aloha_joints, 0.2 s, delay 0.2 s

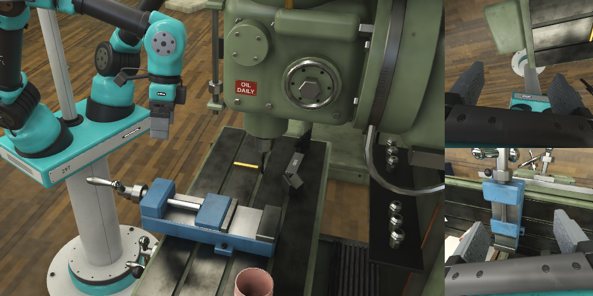R joints -23 30 91 -34 73 -1, 633 -166 210, 6 -23 -97, -60 77 -22, 94. L joints -10 30 75 -20 79 15, 666 283 237, 0 0 -100, 0 -100 0, 94. Camera 1250 -742 726, -50 65 -57, 79 61 0
[-0.180, 0.524, 1.311, -0.351, 1.383, 0.260, 1.00, -0.398, 0.521, 1.584, -0.585, 1.273, -0.022, 1.00]

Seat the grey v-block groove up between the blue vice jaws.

[-0.180, 0.524, 1.311, -0.350, 1.383, 0.260, 1.00, -0.532, 0.622, 1.693, -0.847, 1.198, -0.422, 0.97]
